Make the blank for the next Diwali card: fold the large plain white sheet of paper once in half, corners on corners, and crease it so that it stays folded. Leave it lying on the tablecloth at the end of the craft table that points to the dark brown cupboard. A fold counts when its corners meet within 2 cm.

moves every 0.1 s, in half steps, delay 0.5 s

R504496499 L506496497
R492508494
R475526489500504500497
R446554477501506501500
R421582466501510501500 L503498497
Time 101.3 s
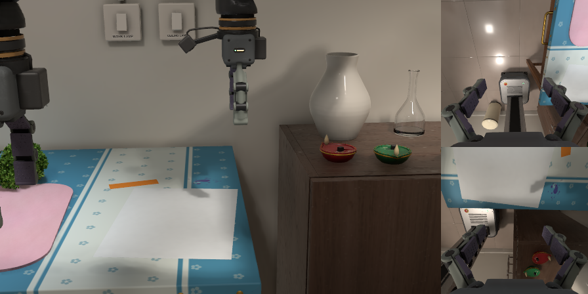C516 R508556487500600500496500600106e582471507 L446554382500600500496500600106e521477356

R402600453500510500500
R395606446500510500497
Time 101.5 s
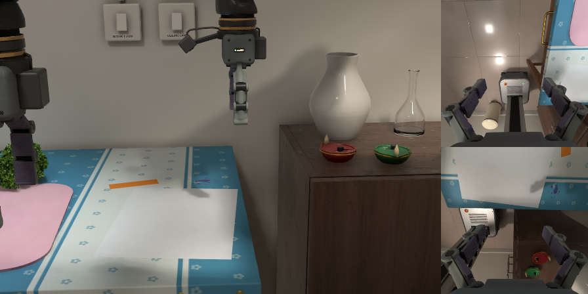C516 R507557487500600500496500600106e582472506 L446554381500600500496500600106e521477356

R405594451501508501500 L504498496
R425576459501506501500
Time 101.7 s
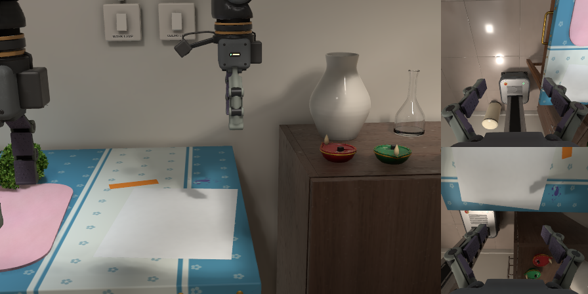C516 R503560486500600500498500600103e582485498 L446554381500600500496500600106e521477356

R452548472503504503500
R476522484
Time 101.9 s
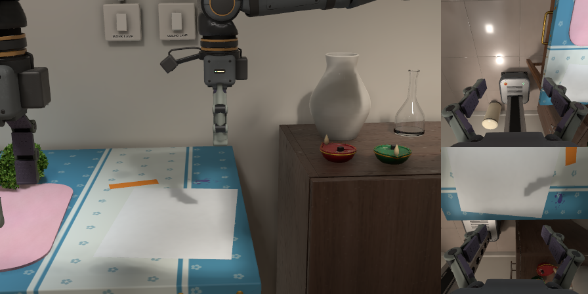C516 R498567484500600500501500600103e580494492 L446554382500600500496500600106e521477356

hold
hold
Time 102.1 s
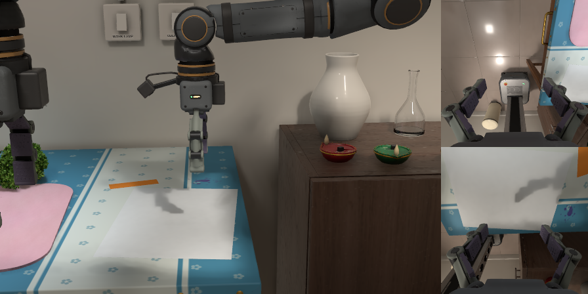C516 R486579478501600499504501600100e566507472 L446554381500600500496500600106e521476355

hold
R501502499
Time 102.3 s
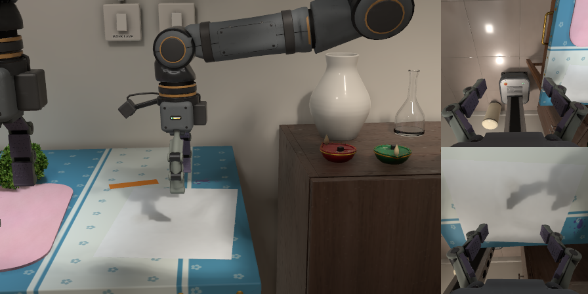C516 R481583476501600499505501600100e562508469 L446554381500600500496500600106e521477356

R503518500
R503536500
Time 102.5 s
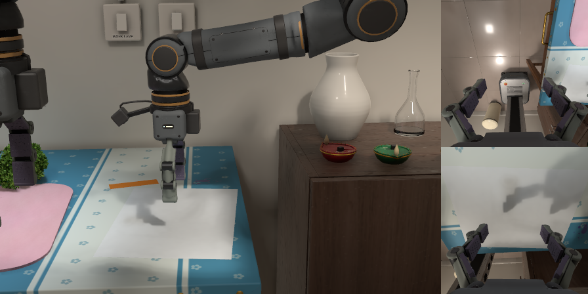C516 R480585475500600500506500600100e558508465 L446554381500600500496500600106e521477356

R503548500
R501546499
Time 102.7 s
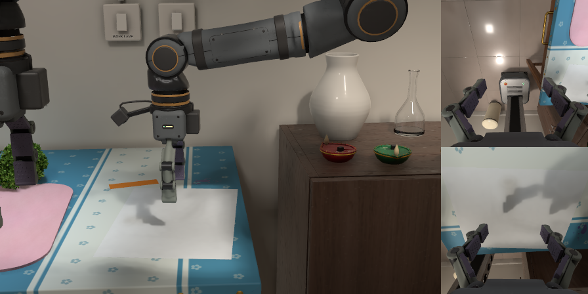C516 R479585475500600500506500600100e558508465 L446554381500600500496500600106e521477356

R501540499
R503534497
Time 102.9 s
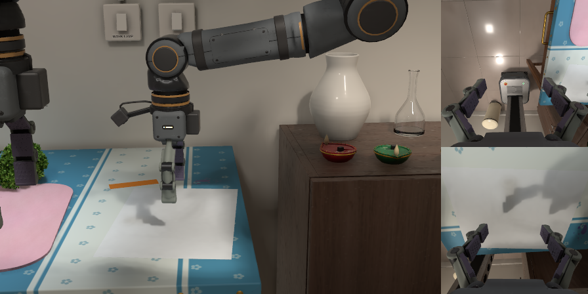C516 R479585475500600500506500600100e558508465 L446554381500600500496500600106e521477356

R501524499
R503516500
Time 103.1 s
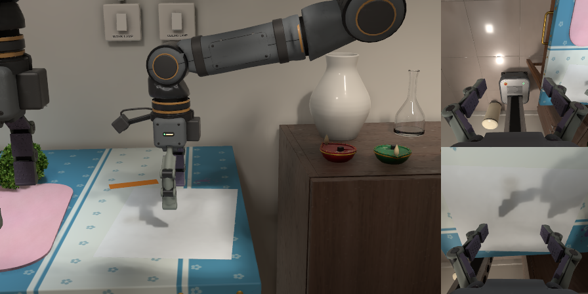C516 R480589475500600500506500600100e557508464 L446554381500600500496500600106e521477356

R503508500
hold
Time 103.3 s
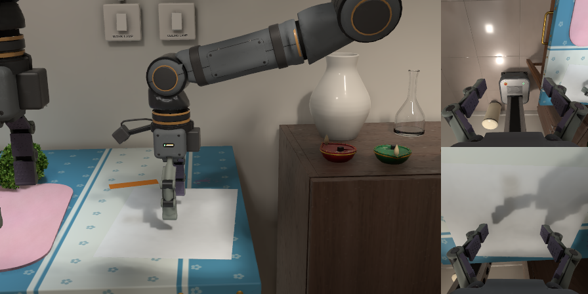C516 R479595475500600500506500600100e555508462 L446554381500600500496500600106e521477356

hold
hold
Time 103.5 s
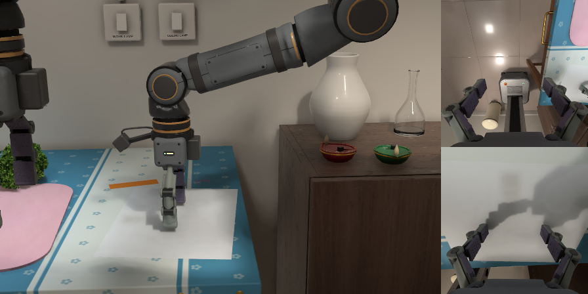C516 R479597475500600500506500600100e554508462 L446554381500600500496500600106e521477356

R503506500500500500492
R503506500500500500490
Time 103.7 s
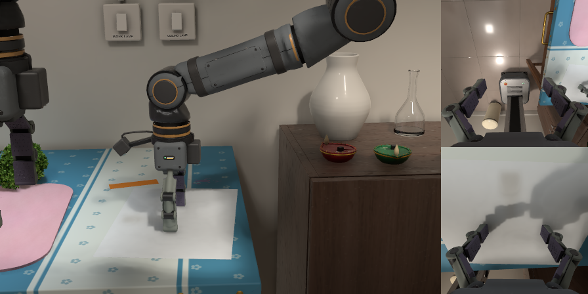C516 R479598475500600500506500600101e553508461 L446554381500600500496500600106e521476356

R503506500500500500490
R504504499
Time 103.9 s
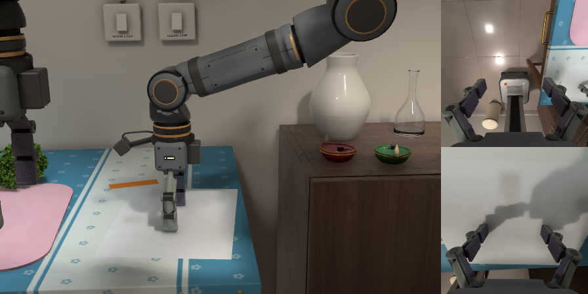C516 R479598475500600500506500600101e553508461 L446554381500600500496500600106e521476356

R506508500501502499490
R506508500500502497490
R506504500500500500490
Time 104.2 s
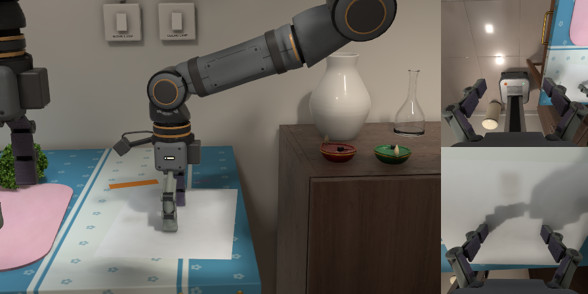C516 R479598475500600500506500600102e553508461 L446554381500600500496500600106e521476356

R507504499500500500490
R507504499500500500490
